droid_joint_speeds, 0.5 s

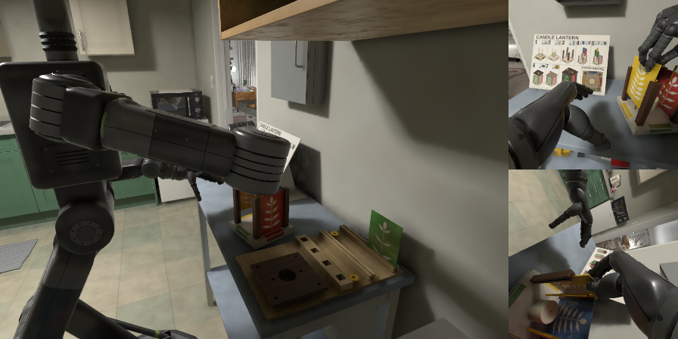R joints 73 35 -90 110 67 -36 -27, 424 26 198, 43 17 -89, -15 98 11, 0, tips 15 41 125, 24 53 126, 6 55 125, -10 43 56, -22 42 51. L joints -30 19 -10 130 -4 -30 61, 339 155 111, 46 -52 -71, -88 -39 -28, 96, tips 15 12 123, 21 -106 124, 4 -106 125, -13 -107 122, -28 -104 102. Torso joints 396. Base. Camera 94 -794 540, 38 86 -35, 91 -42 -2

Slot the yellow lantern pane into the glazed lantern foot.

[-0.05, -0.01, -0.04, -0.04, -0.05, 0.05, -0.01, 1.00, 0.000, 0.000, 0.000, 0.000, 0.000, 0.000, 0.000, 0.000, 0.000, 0.000, 0.000, 0.000, 0.000, 0.000, 0.000, 0.00, 0.00, 0.00, 0.00, 0.00, 0.00, 0.00, 0.00, 0.000, 0.000, 0.000, 0.000, 0.000, 0.000, 0.000, 0.000, 0.000, 0.000, 0.000, 0.000, 0.000, 0.000, 0.000, 0.000, 0.000, 0.000, 0.000]
